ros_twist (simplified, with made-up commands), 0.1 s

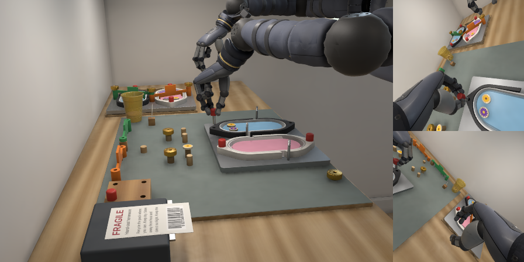R 519 -371 146, 0 0 -100, 97 26 0, 34, tips 15 22 124, 24 71 126, 6 71 125, -10 40 66, -22 39 60. L 553 -57 89, 2 2 -100, -71 71 0, 8, tips 15 -34 125, 24 -58 125, 7 -58 126, -10 -43 56, -22 -42 51. Base. Camera 682 869 360, -8 -94 -33, -99 10 -3

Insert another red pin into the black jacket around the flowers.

right_twist: {linear: {x: 0.000, y: 0.000, z: 0.000}, angular: {x: 0.00, y: 0.00, z: 0.00}}
right_gripper: {position: 0.034}
right_thumb: {thumb_x: 0.000, thumb_y: 0.000, thumb_z: 0.000}
right_index: {index_x: 0.000, index_y: 0.000, index_z: 0.000}
right_middle: {middle_x: 0.000, middle_y: 0.000, middle_z: 0.000}
right_ring: {ring_x: 0.000, ring_y: 0.000, ring_z: 0.000}
right_little: {little_x: 0.000, little_y: 0.000, little_z: 0.000}
left_twist: {linear: {x: 0.003, y: 0.001, z: -0.006}, angular: {x: 0.00, y: 0.00, z: 0.00}}
left_gripper: {position: 0.000}
left_thumb: {thumb_x: 0.000, thumb_y: 0.000, thumb_z: 0.000}
left_index: {index_x: 0.000, index_y: 0.000, index_z: 0.000}
left_middle: {middle_x: 0.000, middle_y: 0.000, middle_z: 0.000}
left_ring: {ring_x: 0.000, ring_y: 0.000, ring_z: 0.000}
left_little: {little_x: 0.000, little_y: 0.000, little_z: 0.000}
cmd_vel: {linear: {x: 0.000, y: 0.000}, angular: {z: 0.00}}
